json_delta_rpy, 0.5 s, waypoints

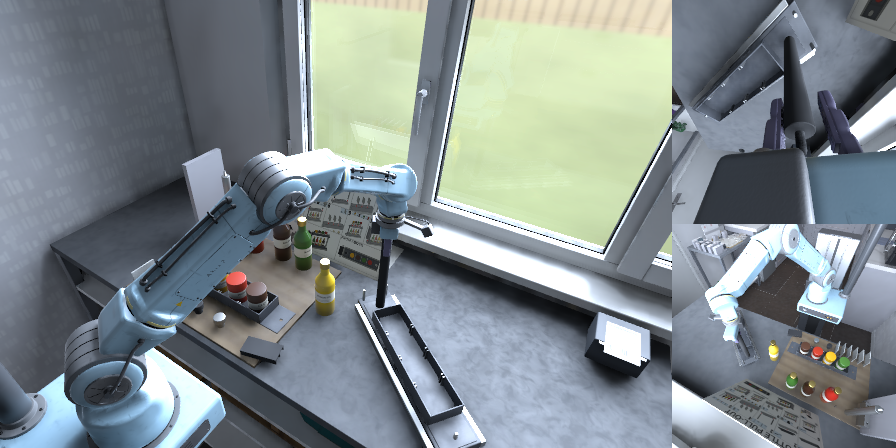R 644 -240 248, 0 0 -100, 90 43 0, 34. Base. Camera -82 -539 886, 69 43 -58, 54 -84 1

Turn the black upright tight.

{"arm": {"position": {"x": 0.8, "y": 0.6, "z": 0.0}, "rotation": {"roll": 0.0, "pitch": 0.0, "yaw": -0.3}, "grip": 0.00}}
